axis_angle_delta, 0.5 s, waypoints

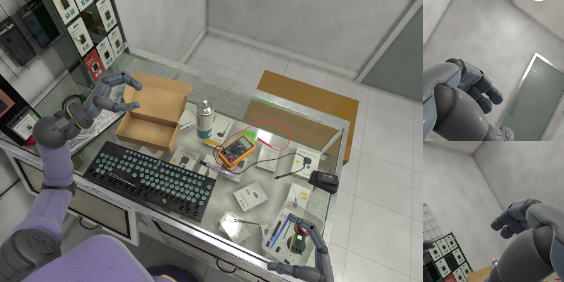R 445 -89 328, -24 96 -12, 89 27 37, 83, tips 17 -11 104, 26 92 107, 7 92 107. L 441 366 390, 71 -70 -13, -68 -62 -38, 29, tips 17 -18 106, 26 -63 107, 7 -63 107. Camera 277 -20 855, 38 32 -87, 70 -72 4

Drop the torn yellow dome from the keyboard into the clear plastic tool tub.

right position: 0.0 0.0 0.0; rotation: 0.55 -0.79 -0.26 0.1
left position: 1.2 -1.8 -5.8; rotation: 0.73 -0.19 -0.66 21.5; gripper: 1.0; thumb: 0.0 -0.9 0.0; index: 0.0 1.2 0.0; middle: 0.0 1.2 0.0
